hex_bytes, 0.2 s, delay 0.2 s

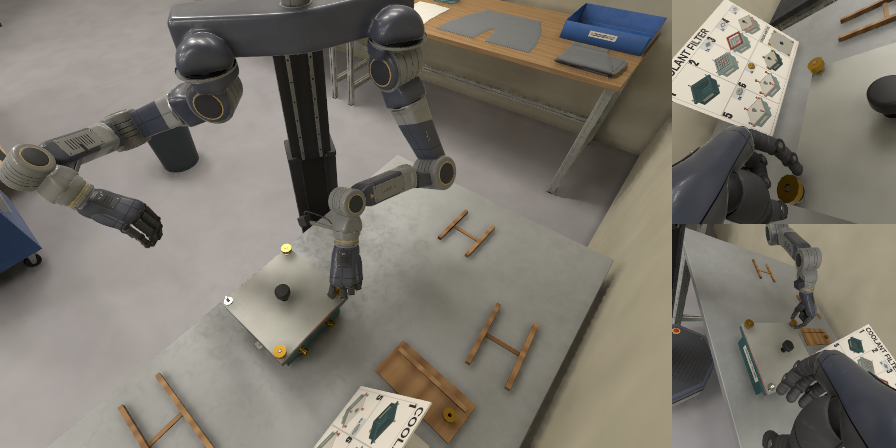R -469 595 498, -1 100 0, 100 1 -4, 40, tips 15 19 124, 21 74 126, 4 74 125, -13 75 122, -28 76 109. L -30 789 448, 0 100 0, 9 0 100, 6, tips -2 -32 124, 33 -61 125, 6 -44 69, -10 -42 62, -22 -40 56. Base. Camera 916, -4 76 65, 100 5 0

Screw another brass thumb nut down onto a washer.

80080080080080080095E800800800800800800800800800800800800800800800800800800800800800CC786B7FD7FD7A28067FB800800800800800800800800800800800800
